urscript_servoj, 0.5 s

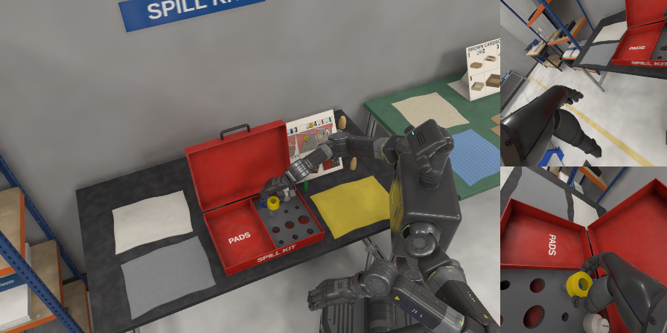R joints 61 31 -62 103 35 -88 58, 525 -111 135, -1 -1 -100, 100 1 -1, 45, tips 15 16 124, 24 77 125, 7 77 126, -10 43 56, -22 42 51. L joints 69 117 -41 135 102 -70 27, 269 397 336, 0 0 -100, -100 0 0, 96, tips 15 12 123, 21 -106 124, 4 -106 125, -13 -107 122, -28 -104 102. Torso joints 330. Base. Camera 341 983 1484, 17 -68 -71, -98 -19 -5
servoj([1.0686, 0.5446, -1.0778, 1.8039, 0.6157, -1.5305, 1.0061]) # right
rq_move(134) # right
set_thumb([0.015, 0.016, 0.124]) # right
set_index([0.024, 0.077, 0.125]) # right
set_middle([0.007, 0.077, 0.126]) # right
set_ring([-0.010, 0.043, 0.056]) # right
set_little([-0.022, 0.042, 0.051]) # right
servoj([1.2090, 2.0433, -0.7137, 2.3572, 1.7858, -1.2135, 0.4650]) # left
rq_move(0) # left
set_thumb([0.015, 0.012, 0.123]) # left
set_index([0.021, -0.106, 0.124]) # left
set_middle([0.004, -0.106, 0.125]) # left
set_ring([-0.013, -0.107, 0.122]) # left
set_little([-0.028, -0.104, 0.102]) # left
set_torso([0.330])
set_base([0.000, 0.000, 0.0000])

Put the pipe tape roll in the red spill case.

servoj([1.0162, 0.5164, -1.1075, 1.7402, 0.5484, -1.4531, 1.0122]) # right
rq_move(174) # right
set_thumb([0.017, 0.037, 0.120]) # right
set_index([0.023, 0.069, 0.124]) # right
set_middle([0.006, 0.065, 0.123]) # right
set_ring([-0.011, 0.042, 0.056]) # right
set_little([-0.021, 0.041, 0.052]) # right
set_base([0.000, 0.000, -0.0003])
